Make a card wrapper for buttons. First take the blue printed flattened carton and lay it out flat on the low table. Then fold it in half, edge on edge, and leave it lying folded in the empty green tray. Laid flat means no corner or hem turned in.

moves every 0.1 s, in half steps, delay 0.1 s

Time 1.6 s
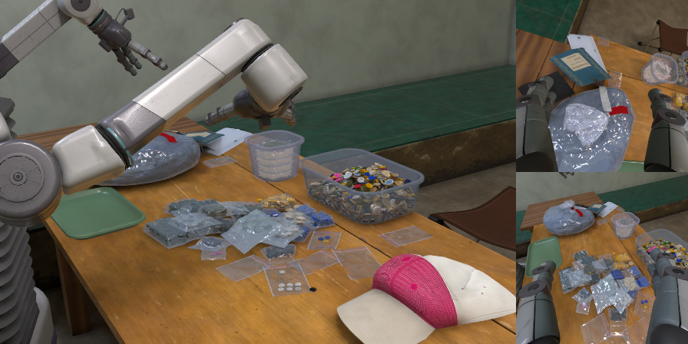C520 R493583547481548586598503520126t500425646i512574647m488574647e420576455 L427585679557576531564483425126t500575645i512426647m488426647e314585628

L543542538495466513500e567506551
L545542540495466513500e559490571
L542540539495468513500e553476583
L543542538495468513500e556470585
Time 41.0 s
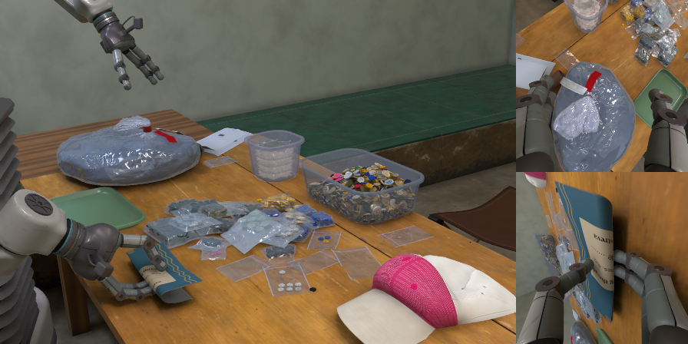C520 R449639506569564535443577471026t500479646i512523646m488523646e355569415 L424588658548584475469489406126t500576645i512426647m488426647e319484680

R495500496482500534500t500497499m500498500
R492500496481500535500t500500499m500496500
R492500496481500535500
R493502497482500534500t500501500
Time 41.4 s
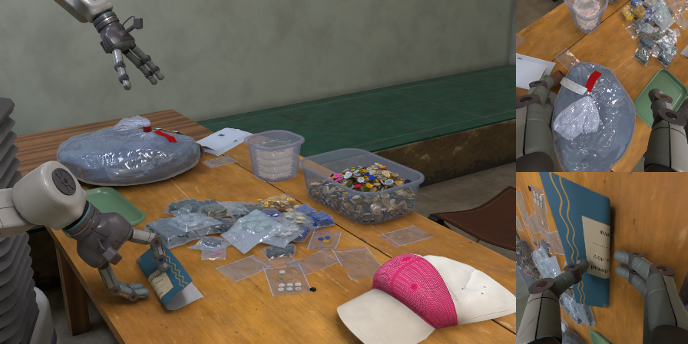C520 R448640505552582526428558462034t500473645i512524646m488526646e370566412 L424588658548584475469489406126t500576645i512426647m488426647e319484680

R494502499483500536500t500502500
R493502497483500536500
R493502497482500534500t500499500i500504500m500503500e540526533
R493496497484498530500t500491500i500509500m500509500
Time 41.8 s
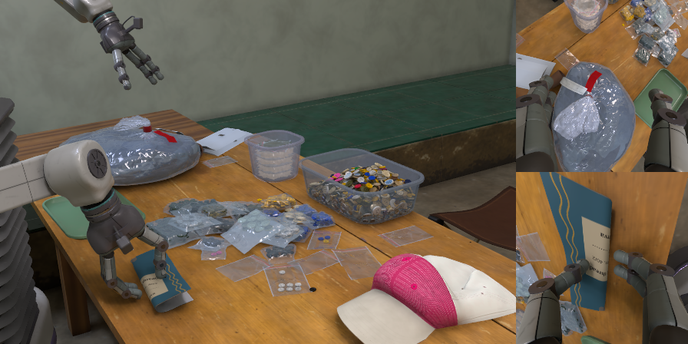C520 R446641505529595515416533457033t500474645i512524646m488524646e380569415 L424588658549584475469489406126t500576645i512426647m488426647e319484680

R494488499487498524500t500484500i500514500m500514500
R496478498492500513500t500477499i500517500m500517500
R498470497t500476498i500516500m500516500
R498466497t500481498
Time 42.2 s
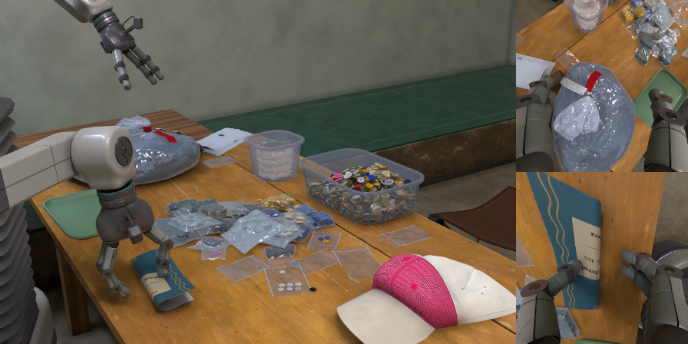C520 R445639504513599506413514454059t500460645i512536647m488536646e386572420 L424588658548584475469489406126t500576645i512426647m488426647e319484680

R501466502t500491499
R516472530503500498500t500504501i500502500m500502500
R534480559504500495500t500508502
R529488548t500508501
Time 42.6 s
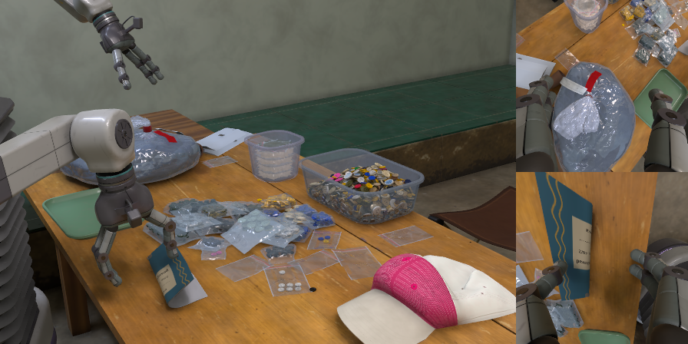C520 R446632506513599507412515454086t500444644i512547647m488547646e388572421 L424588658549584475469489406126t500576645i512426647m488426647e319484680

R511494519501500497500
Rt500502500
hold
R503498498
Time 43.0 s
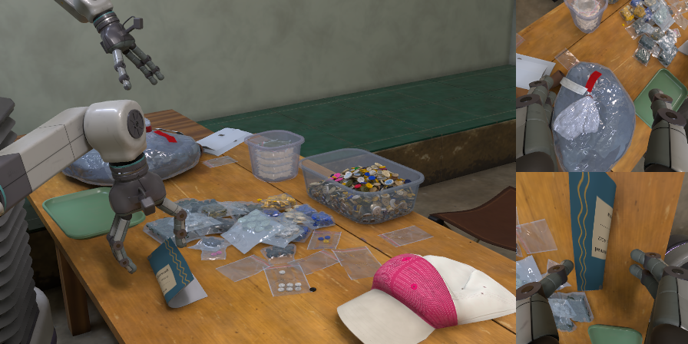C520 R450631513515599507413517454078t500451645i512547647m488547646e391576426 L424588658548584475469489406126t500576645i512426647m488426647e319484680

R525498487502506499500
R551496475502514496500
R563496468502518496500e511500505
R563498468502518496500
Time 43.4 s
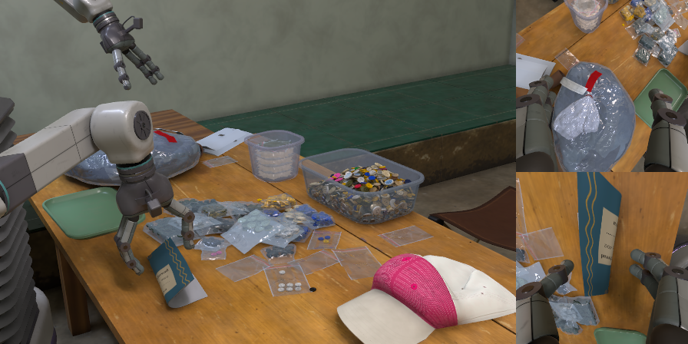C520 R455631510517598507411518458078t500451645i512547647m488547646e392575426 L424588658549584475469489406126t500576645i512426647m488426647e319484680

R552510474501514497500
R540524480501510497500
R529534492
R522534500
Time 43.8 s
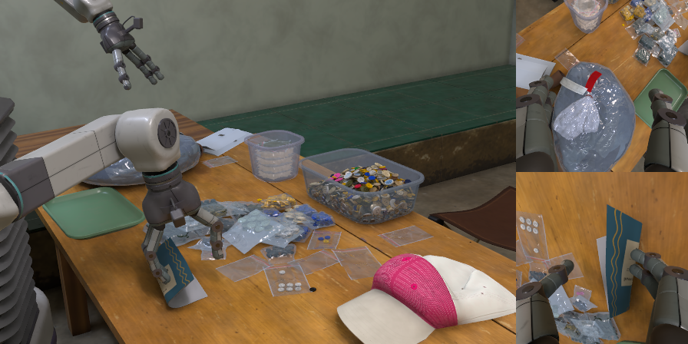C520 R467634505519598506407520468078t500451645i512547647m488547646e394576427 L424588658549584475469489406126t500576645i512426647m488426647e319484680

R515532504
R512532504
R508530502
R502526499
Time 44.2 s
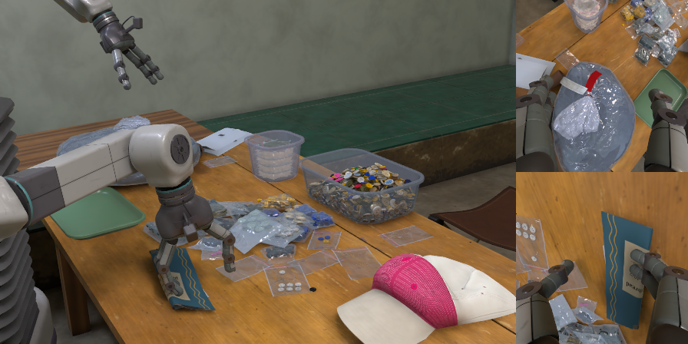C520 R471640506519598506407520469078t500451645i512546646m488547646e396577430 L424588658549584475469489406126t500576645i512426647m488426647e319484680

R498508497
R497488495i500502501
R485462496m500500502
R470440499
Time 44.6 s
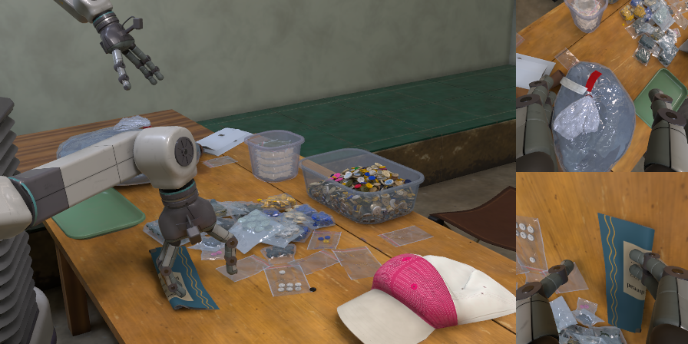C520 R471640506518598506407519469077t500451645i512545646m488547646e397577431 L424588658548584475469489406126t500576645i512426647m488426647e320484680

R454446529i500502500m500500501e488506504
R450472564i500500499
R446492584m500500499
R450496583i500499500
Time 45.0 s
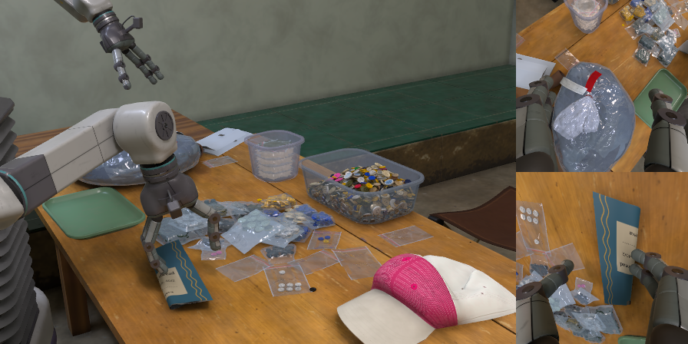C520 R463631513519598506407520469079t500451645i512548647m488547647e395579432 L424588658549584475469489406126t500576645i512426647m488426647e319484679

R464496554
R486496519
hold
R499498498
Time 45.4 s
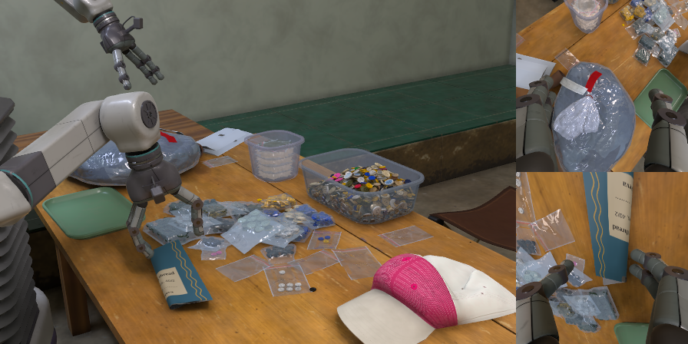C520 R456631524520598506407521469078t500452645i512547647m488547647e395583439 L424588658549584475469489406126t500576645i512426647m488426647e319484680

R500500500
R513514505
R528532512500498500500
R524542510
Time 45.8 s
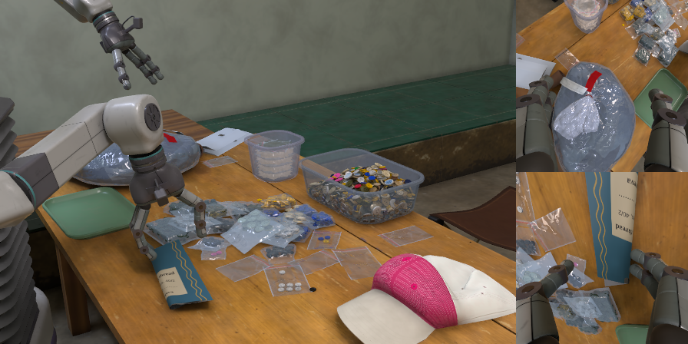C520 R458633525519598506407520468078t500452645i512547647m488547647e396583440 L424588658549584475469489406126t500576645i512426647m488426647e319484680

R511540505
R503536501
R499536498i500501500
R496524498
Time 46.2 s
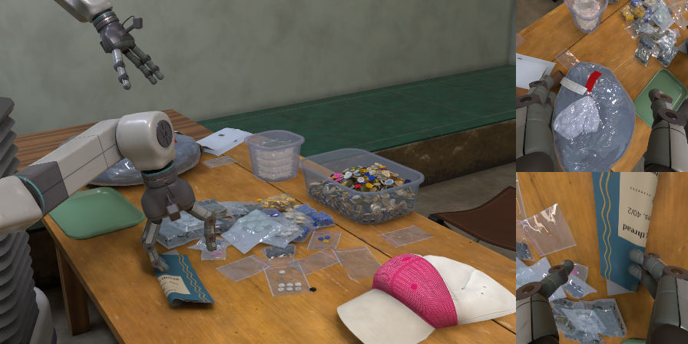C520 R461640527519598506408520468076t500452645i512544646m488545646e397584443 L424588658549584475469489406126t500576645i512426647m488426647e319484680

R495508496i500504501
R494480499i500506501m500503501e493504497
R488450504i500507501m500504501
R466450531i500506501m500504501
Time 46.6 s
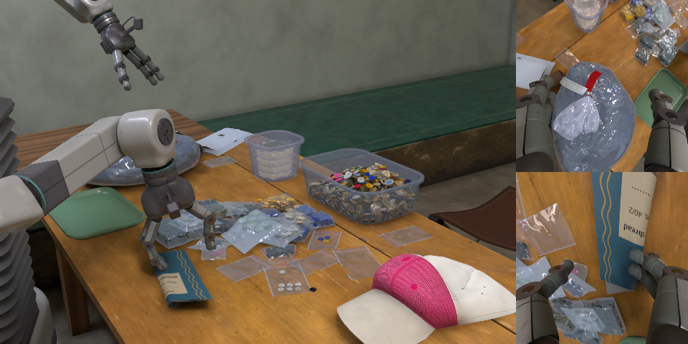C520 R460638527518598506407519468077t500451645i512546646m488546646e398584443 L424589658548584475469489406126t500576645i512426647m488426647e320484680

R448466558i500501500m500501500
R457486550i500498500m500499500
R482494520
hold
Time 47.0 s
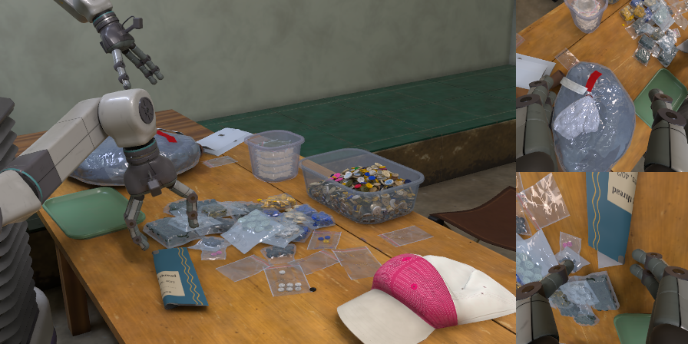C520 R452632536519598506408520468079t500452645i512548647m488548647e397587448 L424588658549584475469489406126t500576645i512426647m488426647e319484679

R499498498
R500498500
R519506504502506499500
R541518506502514496500
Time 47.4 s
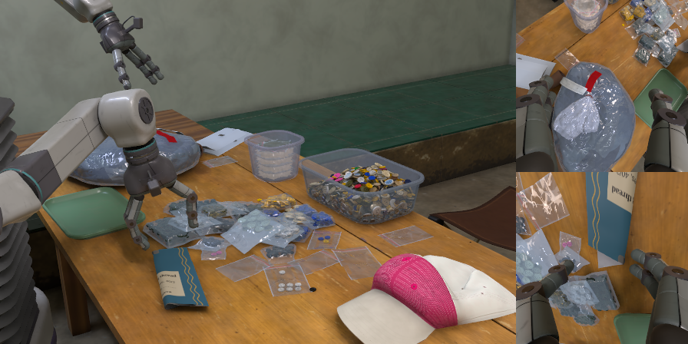C520 R453632536520598506407520468078t500452645i512547647m488547647e397587448 L424588658549584475469489406126t500576645i512426647m488426647e319484679

R532528504502512496500
R510534500
R498536497
R498532497
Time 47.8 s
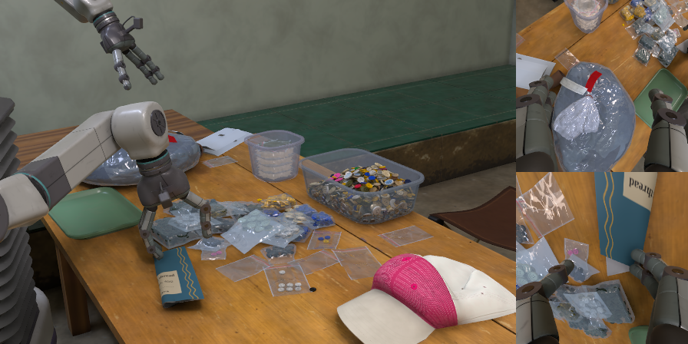C520 R458639537522597506406522475078t500452645i512547647m488547647e398587451 L424588658549584475469489406126t500576645i512426647m488426647e319484680

R496526498
hold
R498498497m500501500
R501474494i500504502e497502499
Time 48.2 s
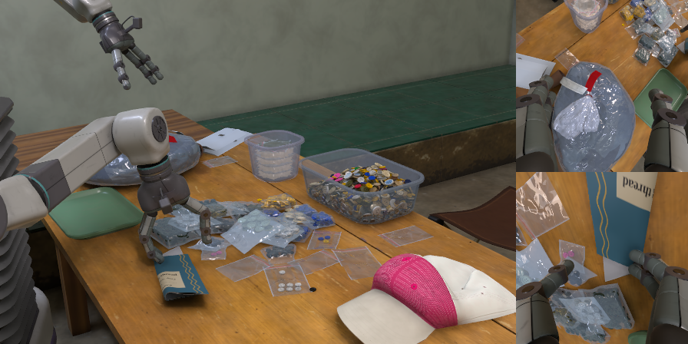C520 R458641537520598505406521474076t500452645i512544645m488545646e398587451 L424588658549584475469489406126t500576645i512426647m488426647e319484680

R502462472m500502500
R502456443i500503501
R500470420i500499500
R499486411
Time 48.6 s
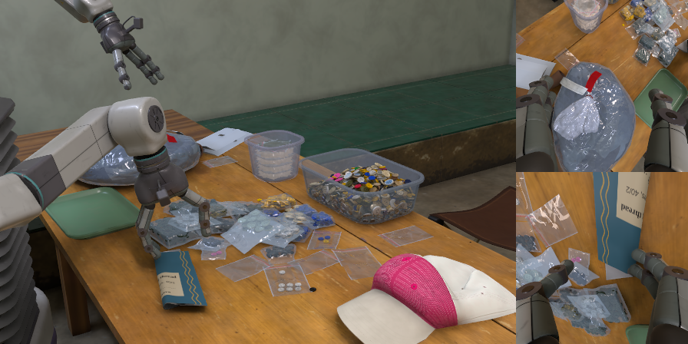C520 R459634529522597506406522474079t500452645i512549647m488547646e396586446 L424588658549584475469489406126t500576645i512426647m488426647e319484679

R500494437
hold
hold
hold
